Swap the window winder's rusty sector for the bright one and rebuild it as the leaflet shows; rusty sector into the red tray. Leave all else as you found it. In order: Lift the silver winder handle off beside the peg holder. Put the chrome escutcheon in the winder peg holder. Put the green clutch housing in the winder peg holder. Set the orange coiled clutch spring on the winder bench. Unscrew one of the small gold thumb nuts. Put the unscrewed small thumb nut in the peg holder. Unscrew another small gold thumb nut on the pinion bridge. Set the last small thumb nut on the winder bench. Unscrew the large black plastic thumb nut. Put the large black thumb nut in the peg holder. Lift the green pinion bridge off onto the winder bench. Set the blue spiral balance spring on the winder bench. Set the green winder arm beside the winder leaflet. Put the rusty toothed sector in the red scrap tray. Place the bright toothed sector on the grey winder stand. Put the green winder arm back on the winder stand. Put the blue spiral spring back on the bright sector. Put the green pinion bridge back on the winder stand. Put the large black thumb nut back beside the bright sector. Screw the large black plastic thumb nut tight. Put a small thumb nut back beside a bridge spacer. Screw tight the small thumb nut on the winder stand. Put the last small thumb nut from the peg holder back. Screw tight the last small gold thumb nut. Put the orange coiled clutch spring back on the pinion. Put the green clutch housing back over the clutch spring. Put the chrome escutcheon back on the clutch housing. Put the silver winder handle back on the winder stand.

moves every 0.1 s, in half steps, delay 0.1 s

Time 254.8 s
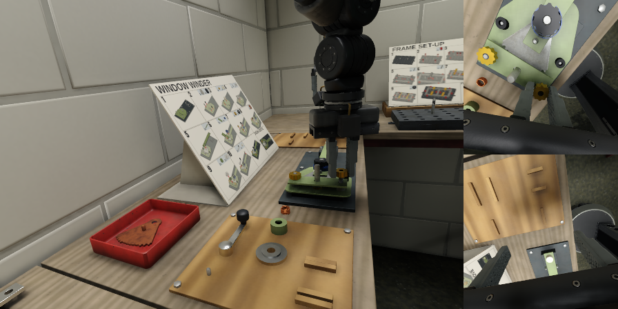C517 R580525462500600500591500458100e636434474 L549552369499600500600501492022e503455341

L500510500
L500506500
hold
hold
L500500498500546500500
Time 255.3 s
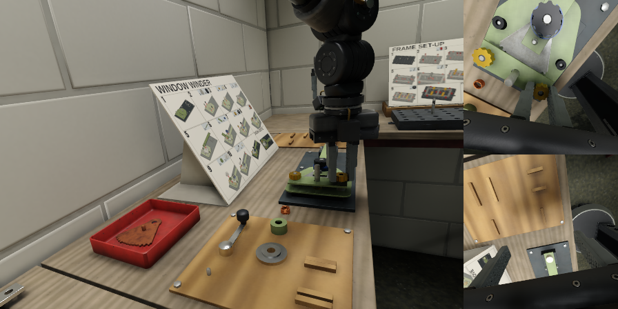C517 R580525462500600500591500458100e636434474 L549554369500600500600500492022e503457342

L498500498500592500500e502490500
L498500498498614500500
L498500498500616500500
L498500500500616500500
L498500500498616500500e505488503
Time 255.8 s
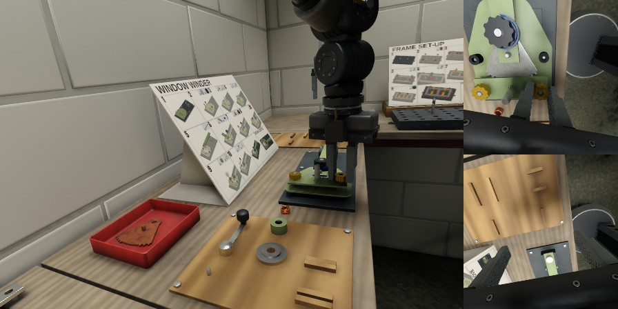C517 R580525462500600500591500458100e636434474 L549554369500600500570500428022e503455342

L498500500500618500500
L498500500500618500500
L498500500500616500500e505490503
L498500500500616500500
L498500500500614500500
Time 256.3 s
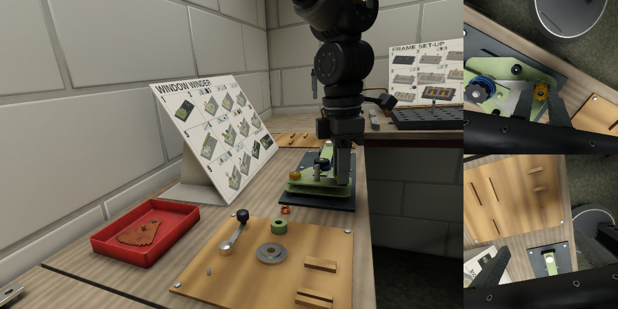C517 R580525462500600500591500458100e636434474 L549554369500600500474500403022e504453342

L498500500500616500500
L498500500500616500500e507488504
L498500500500616500500
L500500500500616500500
L500500500500616500500
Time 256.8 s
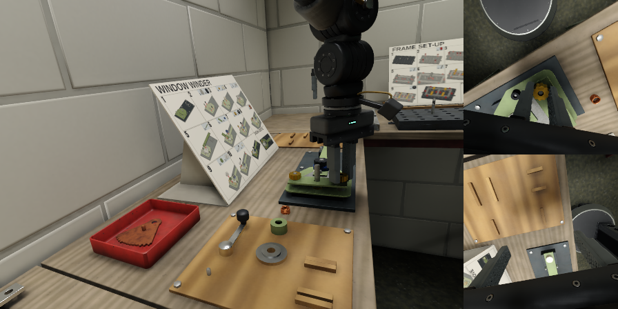C517 R580525462500600500591500458100e636434474 L549554369500600500404500472022e505451343

L500500500500616500500e507488504
L500500500500618500500
L500500500500616500500
L500500500500614500500e505490503
L500500500500616500500
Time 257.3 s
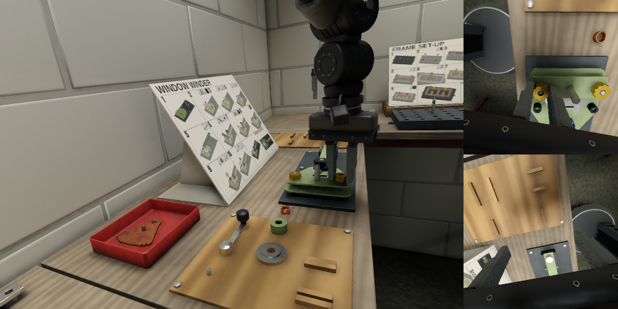C517 R580525462500600500591500458100e636434474 L549554369500600500427500569022e506449343

L500500500500616500500
L500500500500616500500e507490504
L500500500500616500500
L500500498500616500500
L500500498500610500500
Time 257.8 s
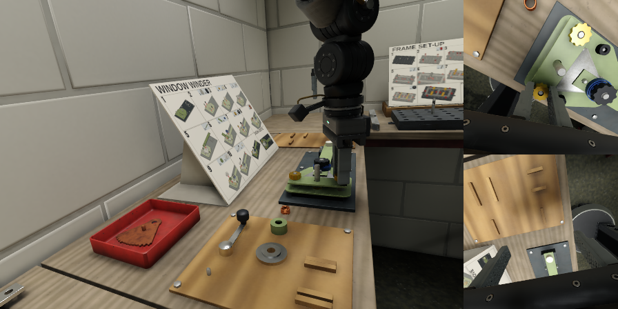C517 R580525462500600500591500458100e636434474 L549554369500600500521500598022e508446344

L500500498500570500500
L500500500500528500500
hold
hold
L500500500500500500510
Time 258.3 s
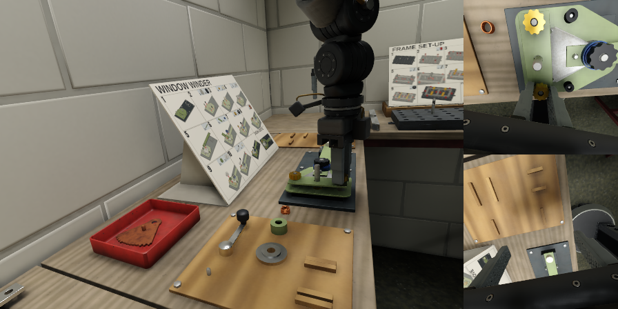C517 R580525462500600500591500458100e636434474 L549554369500600500568500574022e508446345

hold
hold
hold
L500500498500492500500e505496503
L500500498500454500500e502498500
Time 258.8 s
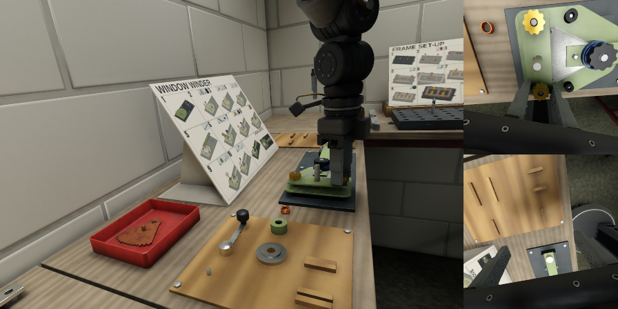C517 R580525462500600500591500458100e636434474 L549554369500600500568500574032e508446345

L500500500500410500500
L500500500500386500500
L500500500500382500500
L500500500500384500500e496506499
L500500500500384500500
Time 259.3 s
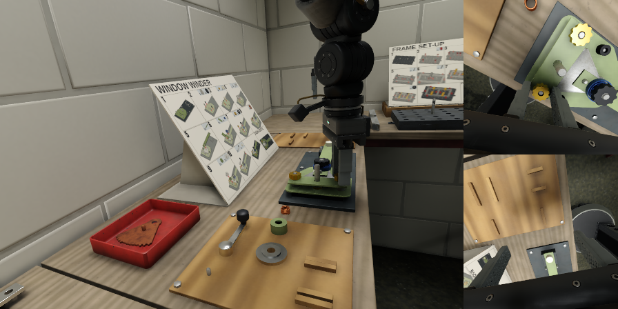C517 R580525462500600500591500458100e636434474 L549554369500600500501500600032e507447344

L500500500500382500500
L500500500500382500500
L500500500500382502500e498504500
L500500500500382502500
L500500498500382500500
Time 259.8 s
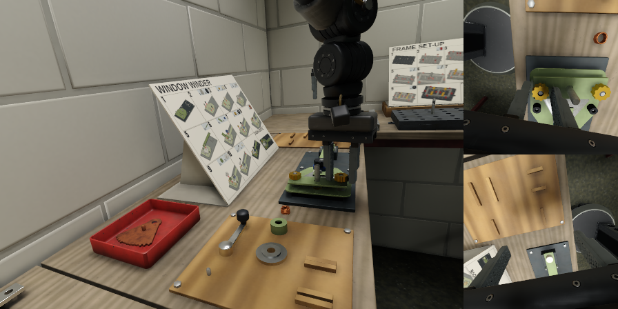C517 R580525462500600500591500458100e636434474 L549554369500600500414500551032e506450343

L500500498500384500500e495506497
L498500500500382500500
L500500502500384502500
L500500500500382502500
L502500500500384500500e498506500
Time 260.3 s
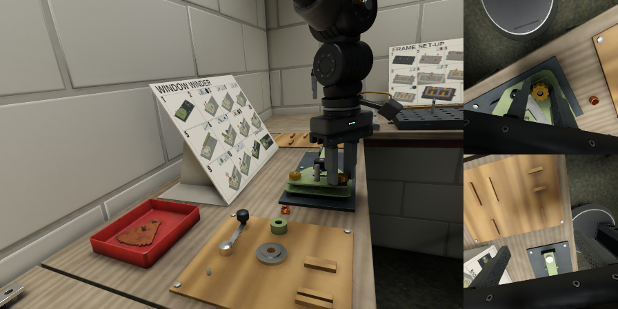C517 R580525462500600500591500458100e636434474 L549554369500600500413500451032e505452343

L500500498502382500500
L498500500500382500500
L500500500500382500500
L500500500500382500500e500506500
L500500498500382502500
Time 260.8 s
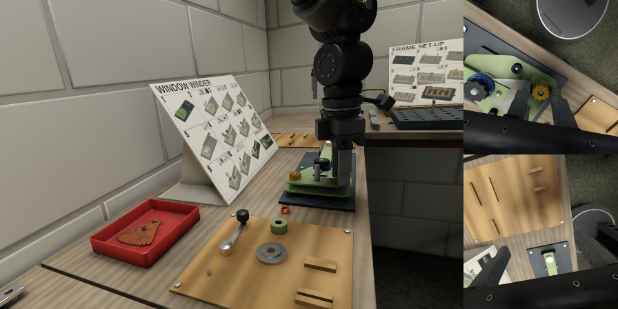C517 R580525462500600500591500458100e636434474 L549554369500600500499500400032e504454342

L500500500500382500500
L502498500500382500500
L500500500500390500500e498508500
L500500500500428500500
hold
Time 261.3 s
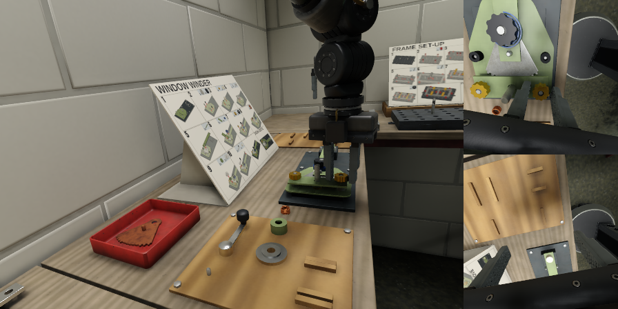C517 R580525462500600500591500458100e636434474 L549554369500600500585500448032e503456342

hold
L500500498500500500500
hold
hold
L500500500500500500468
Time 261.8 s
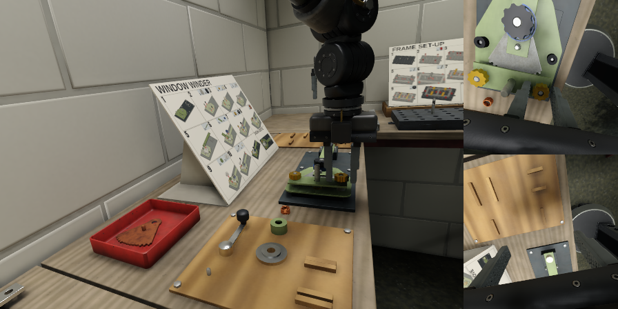C517 R580525462500600500591500458100e636434474 L549554369500600500591500459032e503457342

hold
hold
hold
L500498500500526500500
L500500500500570500500
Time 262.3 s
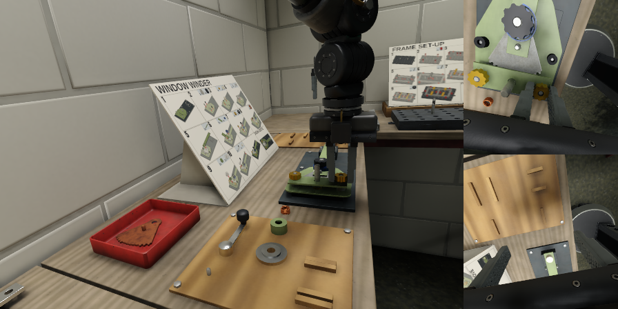C517 R580525462500600500591500458100e636434474 L549554369500600500591500458022e503457342

L500500500500604500500e505486503
L500500500500614500500
L500500500500618500500
L500500500500618500500
L500500500500618500500
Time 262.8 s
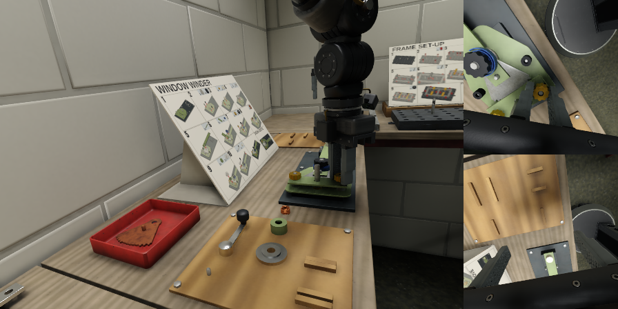C517 R580525462500600500591500458100e636434474 L549554369500600500520500402022e504455342

L500500500500616500500e507488504
L500500500500618500500
L500500500500618500500
L500500498500620500500
L500500498500618500500e505488503
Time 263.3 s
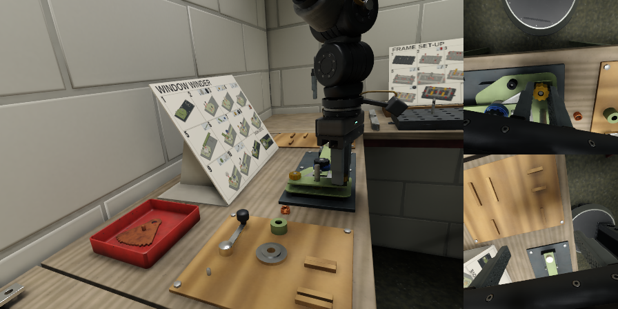C517 R580525462500600500591500458100e636434474 L549554369500600500425500433022e505453343

L500500498500618500500
L500500498500616500500
L500500498500616500500
L500500498500616500500e507488504
L498500498500618500500
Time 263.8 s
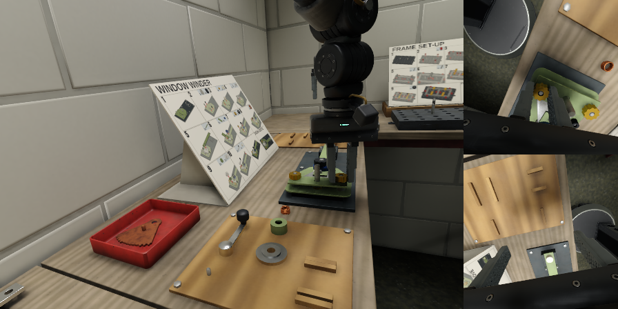C517 R580525462500600500591500458100e636434474 L549555369500600500405500531022e505451343

L498500498500618500500
L498500498500618500500
L498500500500618500500e511490507
L498500500500618500500
L498500500500618500500
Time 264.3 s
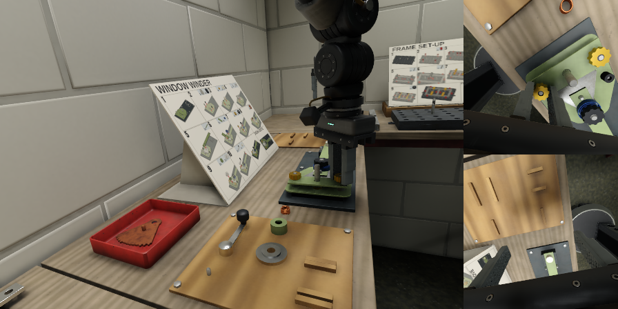C517 R580525462500600500591500458100e636434474 L549555369500600500479500598022e507448344

L498500500500618500500
L498500500500618500500e509488504
L498500500500592500500
L498500500500548500500
hold
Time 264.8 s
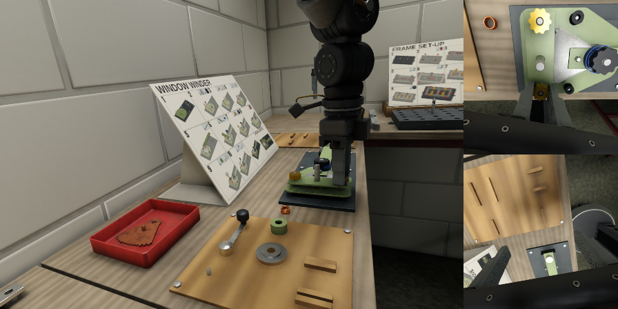C517 R580525462500600500591500458100e636434474 L549555369500600500566500576022e508446345

hold
hold
L498498500500500500510
hold
hold
hold
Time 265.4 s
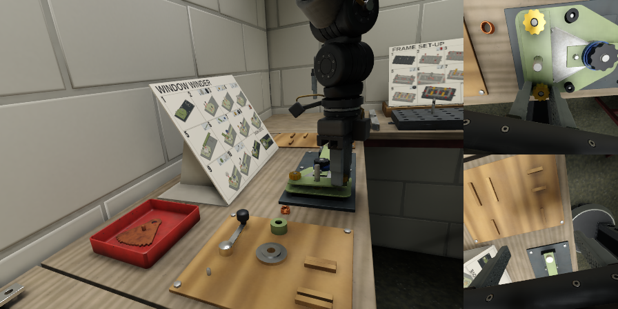C517 R580525462500600500591500458100e636434474 L549554369500600500568500574032e509445345

L502500500500474500500
L502500500500426500500
L500500500500390500500
L500500500500378500500e493508496
L500502498500376500500
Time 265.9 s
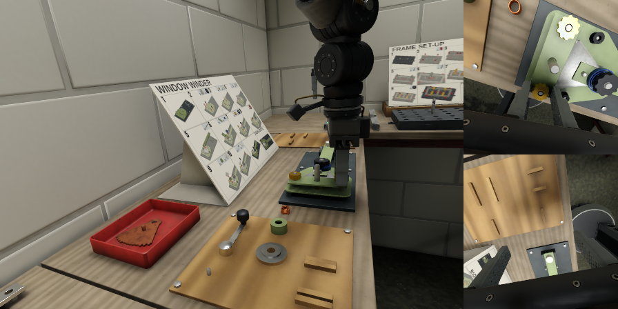C517 R580525462500600500591500458100e636434474 L549554369500600500519500598032e508447344

L500500498500376500500
L500500500500376500500e495506497
L500500500500376502500
L500500500500378502500
L500500500500376500500
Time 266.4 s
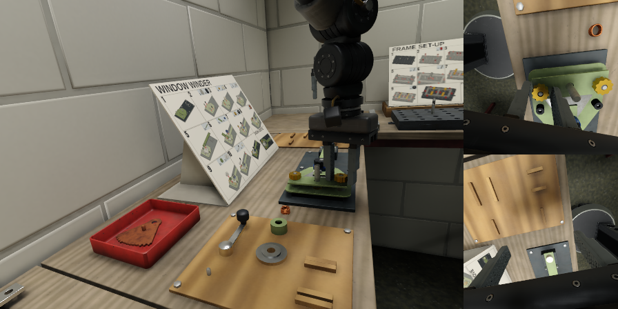C517 R580525462500600500591500458100e636434474 L549555369500600500421500561032e506449344

L500500500502376500500e495508497
L500500500502378500500
L500500500500376500500
L500500500500376500500e498508500
L500500500500378500500
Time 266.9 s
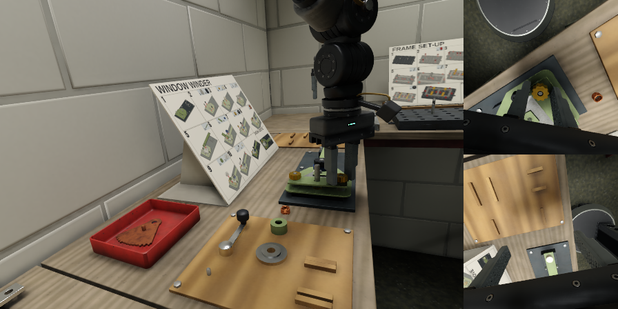C517 R580525462500600500591500458100e636434474 L549555369500600500410500457032e505452343

L500500500500378500500
L500500498500378500500
L500500498500378500500e500504500
L500500500500376500500
L500498500500376500500
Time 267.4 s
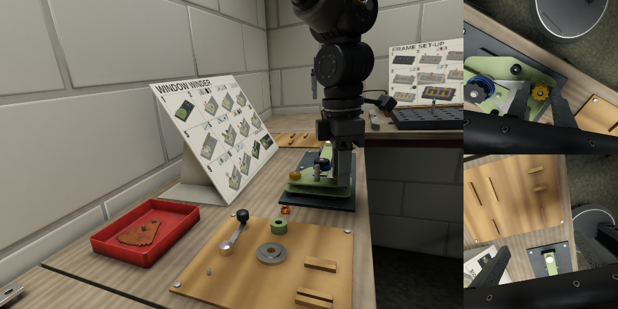C517 R580525462500600500591500458100e636434474 L549555369500600501496501400032e504454342

L500498500500402500500
L500500498498448500500
hold
L500500500
hold
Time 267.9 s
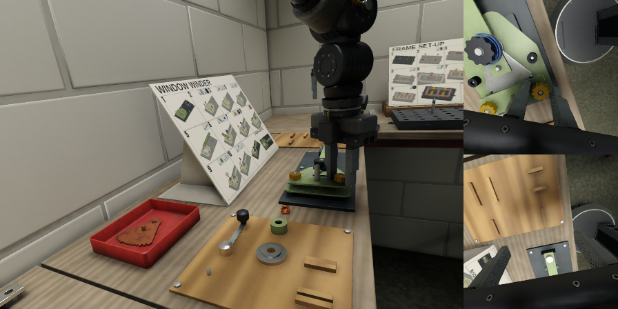C517 R580525462500600500591500458100e636434474 L549555369500600500550500413032e503456342

L500500500500500500468
hold
L500500500
hold
L500500500502510500500
L500500500502550500500
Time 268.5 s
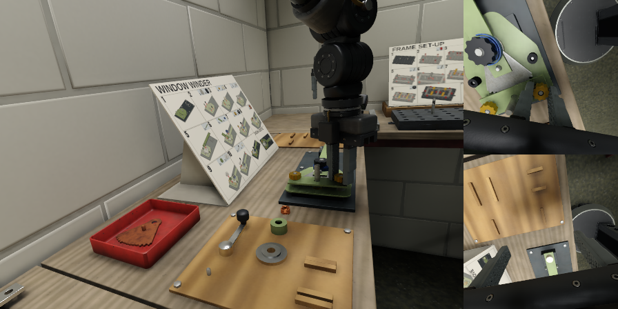C517 R580525462500600500591500458100e636434474 L549555369500600500550500413022e503456342

L500500500500594500500e505488503
L500500500500618500500
L500500500500622500500
L500500500500624500500
L500500500500624500500e503488503
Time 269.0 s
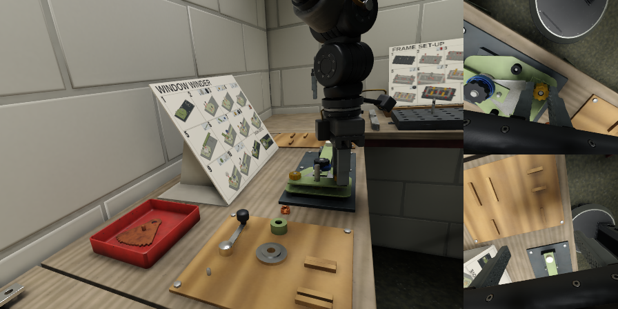C517 R580525462500600500591500458100e636434474 L549555369500600500475500403022e504454342

L500500500500624500500
L500500500500622500500
L500500500500622500500e507488504
L500500500500624500500
L500500500500624500500
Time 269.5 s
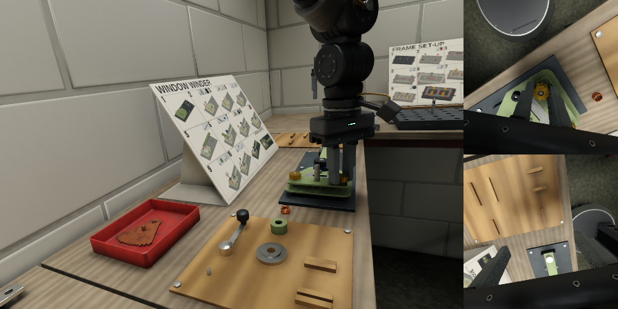C517 R580525462500600500591500458100e636434474 L549555369500600500402500478022e505451343

L500500500500624500500
L500500500500624500500e507488504
L500500500498624500500
L500500500498624500500
L500500500500624500500e507488504
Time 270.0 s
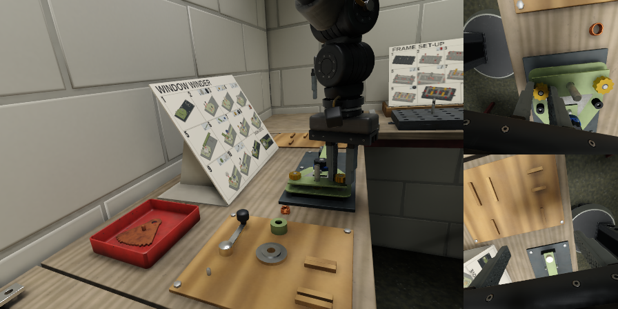C517 R580525462500600500591500458100e636434474 L549555369500600500436500577022e507449344

L500500500500624500500
L500500500498622500500
L500500500498624500500
L500500500498616500500e507488504
L500500500500574500500
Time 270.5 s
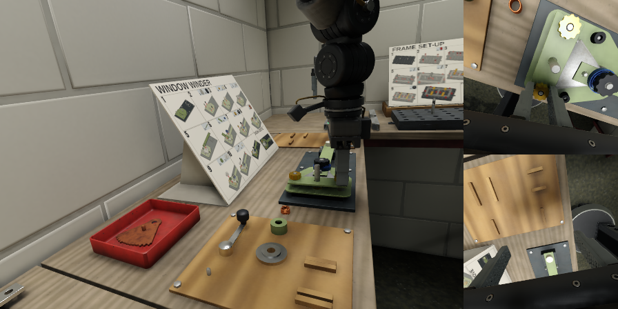C517 R580525462500600500591500458100e636434474 L549555369500600500540500592022e508447345

L500500500500530500500
hold
hold
L500500500500500500510
hold
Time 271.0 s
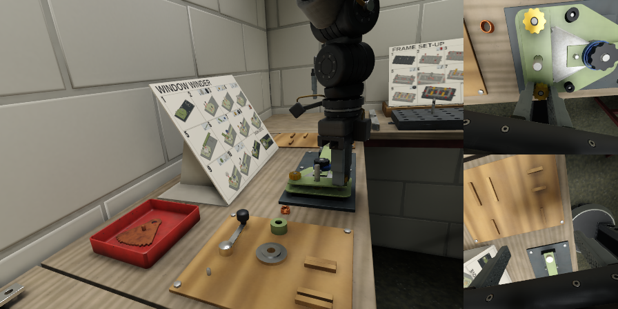C517 R580525462500600500591500458100e636434474 L549555369500600500567500574022e509445345

hold
hold
L500500500500492500500
L500500500500452500500
L500500500500406500500
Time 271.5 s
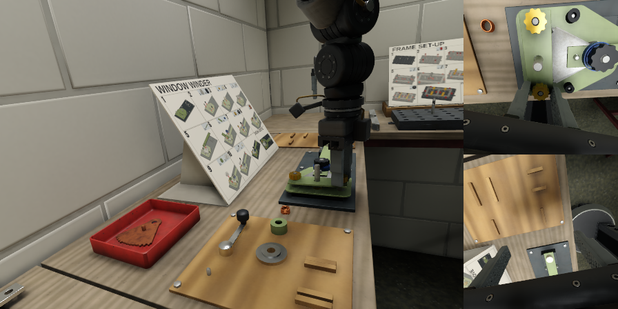C517 R580525462500600500591500458100e636434474 L549555369500600500563500577032e509446345

L500500500500382500500
L500500500500376500500e496506499
L500500500500378500500
L500500500500376500500
L500500498500376500500
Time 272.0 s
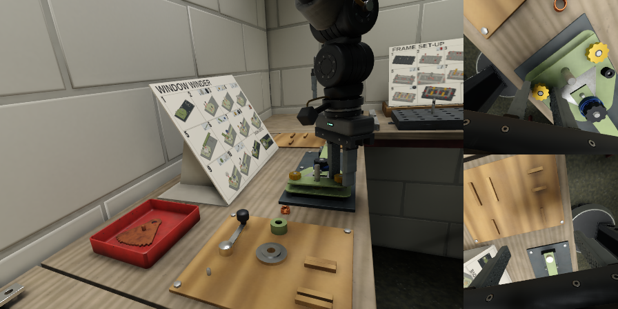C517 R580525462500600500591500458100e636434474 L549555369500600500465500594032e507448344

L498498500500376500500e497506497
L500500500500376500500
L500500500500376500500
L500500498500378500500
L500500500500378502500e496504499
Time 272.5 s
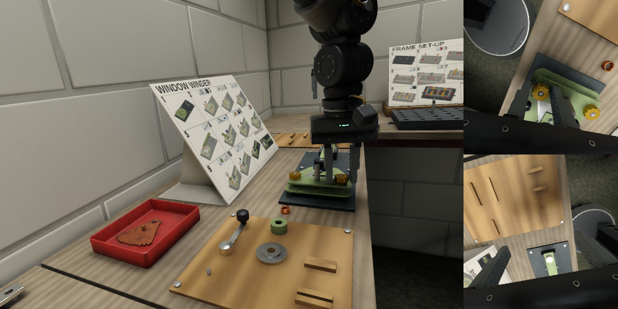C517 R580525462500600500591500458100e636434474 L549555369500600500401500511032e505451343

L500500500500376502500
L500500500500376500500
L500500500500376500500e497508497
L500500500500376500500
L500500500500376502500
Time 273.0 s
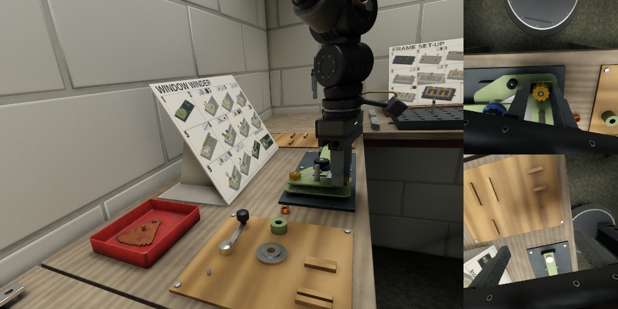C517 R580525462500600500591500458100e636434474 L549555369500600500445500417032e504453343

L500500498500378500500e500508500
L500500500500376500500
L500498500500384500500
L500500500500426500500
L500500498500472500500
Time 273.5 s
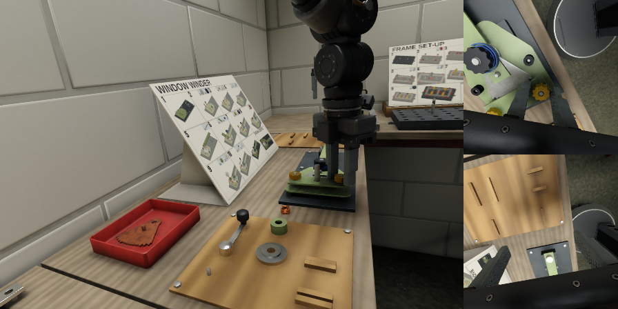C517 R580525462500600500591500458100e636434474 L549555369500600500545500410032e503455342

hold
hold
L500500500
L500500500500500500468
hold
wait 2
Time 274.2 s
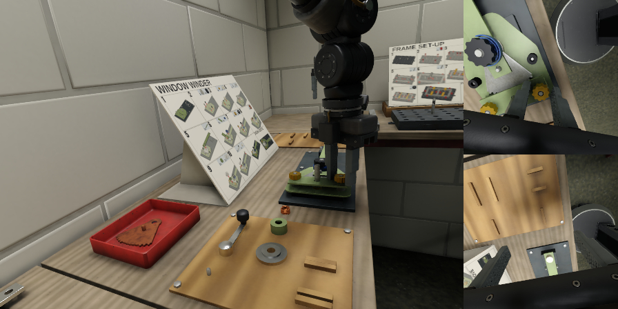C517 R580525462500600500591500458100e636434474 L549555369500600500549500413027e503456342

hold
hold
L500500500500524500500
L500500500500568500500
L500500500500600500500e505488503
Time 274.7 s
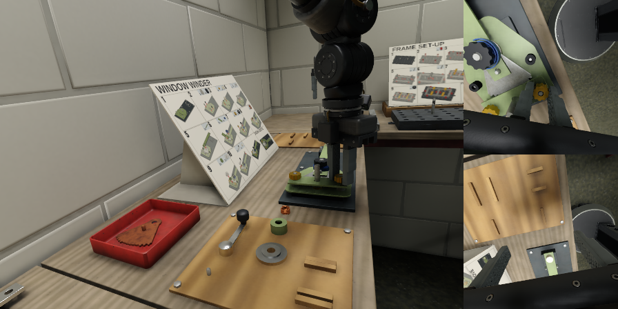C517 R580525462500600500591500458100e636434474 L549555369500600500539500408022e503456342

L500500500500612500500
L500500500500614500500
L500500500500612500500
L500500500500612500500e505488503
L500500500500612500500
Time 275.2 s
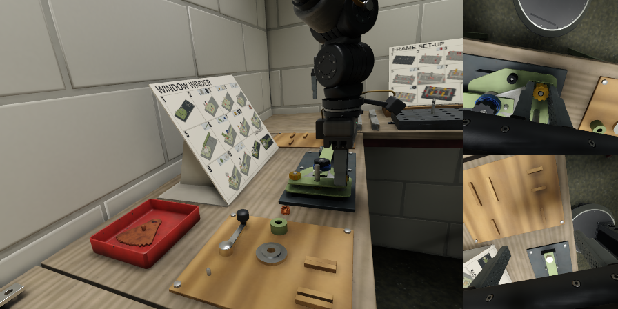C517 R580525462500600500591500458100e636434474 L549555369500600500444500417022e504454343

L500500500500616500500
L500500500500614500500
L500500500500612500500e505488503
L500500500500612500500
L500500500500616500500
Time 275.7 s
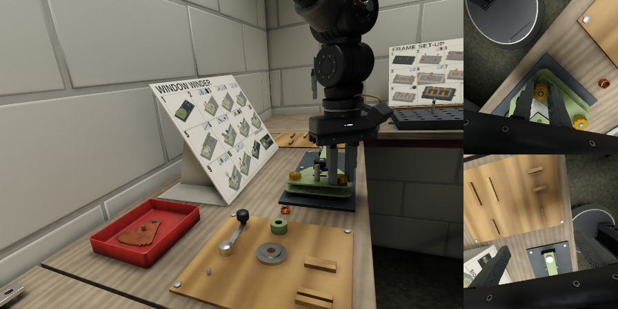C517 R580525462500600500591500458100e636434474 L549555369500600500400500503022e505451343

L500500500500614500500
L500500500500614500500e507488504
L500500500500612500500
L500500500500612500500
L500500500500614500500
